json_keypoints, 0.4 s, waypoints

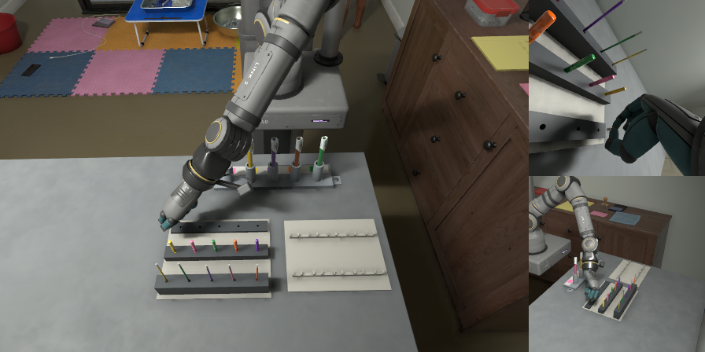R 504 -219 34, -16 -33 -93, 77 -64 10, 0, tips 14 31 90, 16 45 92, 6 36 60. Base. Camera 839 -30 602, -62 -1 -79, 0 100 -2
{"arm": {"points": [522.3, -178.9, 145.8, 496.1, -212.3, 33.1, 511.4, -225.0, 35.1], "thumb": [14.3, 30.9, 90.2], "index": [15.7, 44.5, 91.8], "middle": [5.8, 36.4, 60.4]}, "base": [0.0, 0.0, 0.000]}

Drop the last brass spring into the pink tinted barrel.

{"arm": {"points": [449.0, -122.2, 272.3, 425.5, -158.1, 159.8, 442.1, -169.1, 161.6], "thumb": [14.6, 31.4, 89.8], "index": [15.6, 43.1, 91.1], "middle": [5.7, 36.3, 60.2]}, "base": [0.1, 0.0, 0.000]}
